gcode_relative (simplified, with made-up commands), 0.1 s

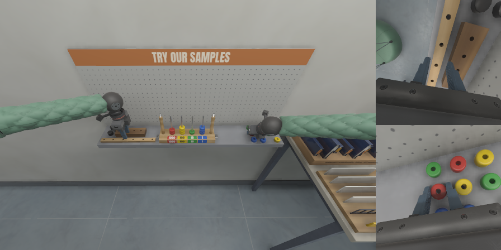R 747 -379 17, 57 0 -82, 0 -100 0, 31. L 705 327 60, 0 0 -100, 100 0 0, 34. Base. Head 0 44. Camera 145 -1 668, 72 -1 -70, -1 -100 0

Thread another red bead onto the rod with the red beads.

T1 G91 G1 X0.1 Y1.8 Z9.7 A0.0 B0.0 C0.0 S24.1
